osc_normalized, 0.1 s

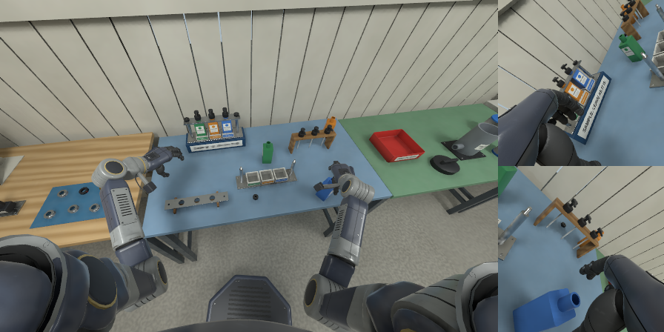R 542 -336 152, 21 -22 -95, 97 -2 22, 96, tips 15 -9 124, 23 103 125, 7 103 125, -10 40 66, -22 39 60. L 526 329 225, 34 -4 -94, -80 52 -31, 70, tips 15 -5 124, 21 -89 126, 4 -90 125, -12 -90 122, -28 -92 108. Base. Camera 107 4 799, 60 3 -80, 5 -100 0

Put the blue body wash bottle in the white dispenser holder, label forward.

[-0.006, -0.004, -0.006, 0.005, -0.010, 0.116, -1.00, 0.000, 0.000, 0.000, 0.000, 0.000, 0.000, 0.000, 0.000, 0.000, 0.000, 0.000, 0.000, 0.000, 0.000, 0.000, 0.000, 0.000, 0.000, 0.000, 0.000, 0.000, -0.45, 0.000, 0.000, 0.000, 0.000, 0.000, 0.000, 0.000, 0.000, 0.000, 0.000, 0.000, 0.000, 0.000, 0.000, 0.000, 0.000, 0.000, 0.000]
